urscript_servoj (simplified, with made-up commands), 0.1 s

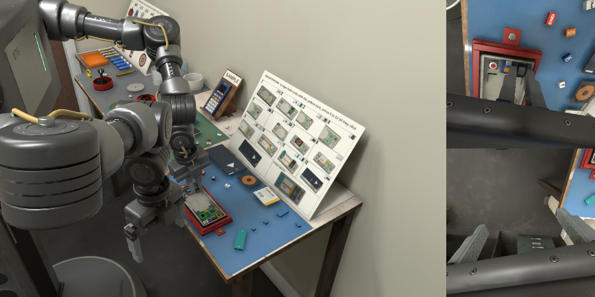R joints 110 51 -121 131 -70 0 -147, 400 -329 179, 0 0 -100, 73 68 0, 110. L joints 85 -10 -117 79 -68 -9 116, 495 -22 34, 16 7 -98, 89 41 18, 14. Torso joints 787. Base. Camera 457 -862 797, 11 80 -60, 99 -14 0
right: servoj([1.9130, 0.8850, -2.1073, 2.2825, -1.2269, -0.0063, -2.5580])
right: rq_move(0)
left: servoj([1.4767, -0.1827, -2.0477, 1.3779, -1.1798, -0.1643, 2.0225])
left: rq_move(222)
set_torso([0.787])
set_base([0.000, 0.000, 0.0000])

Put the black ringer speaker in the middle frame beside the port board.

left: servoj([1.4763, -0.1833, -2.0478, 1.3764, -1.1797, -0.1639, 2.0217])
left: rq_move(187)
set_base([0.000, 0.000, 0.0003])
